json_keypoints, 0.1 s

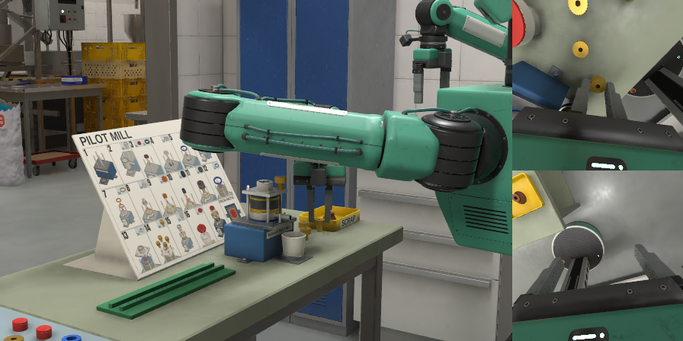R 418 -284 303, -1 -1 -100, 0 -100 1, 110. L 434 135 66, 0 -1 -100, -82 -57 0, 24. Camera -549 1366 440, 68 -71 -17, -72 -69 0
{"right": {"points": [418.7, -283.6, 423.5, 417.7, -219.2, 303.1, 417.8, -349.2, 303.8]}, "left": {"points": [434.3, 136.3, 185.6, 416.3, 123.1, 65.7, 452.2, 147.7, 65.5]}}

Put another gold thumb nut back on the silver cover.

{"right": {"points": [418.3, -283.8, 423.8, 417.4, -219.4, 303.4, 417.4, -349.4, 304.1]}, "left": {"points": [436.1, 137.8, 234.0, 427.6, 131.3, 114.0, 443.0, 144.1, 113.9]}}
